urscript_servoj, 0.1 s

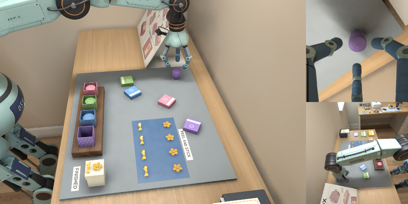R joints -3 65 30 -3 75 -6, 708 21 82, 6 -4 -100, 98 17 5, 55, tips 0 -36 147, 30 18 147, -31 18 146. Torso joints 291. Base. Camera 429 -859 673, 15 74 -66, 98 -19 1
servoj([-0.0453, 1.1371, 0.5229, -0.0522, 1.3042, -0.1134])
rq_move(156)
set_thumb([0.000, -0.036, 0.147])
set_index([0.030, 0.018, 0.147])
set_middle([-0.031, 0.018, 0.146])
set_torso([0.291])
set_base([0.000, 0.000, 0.0000])

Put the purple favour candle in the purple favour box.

servoj([-0.0457, 1.1464, 0.5160, -0.0528, 1.2938, -0.1126])
set_index([0.031, 0.018, 0.147])
set_middle([-0.031, 0.018, 0.147])
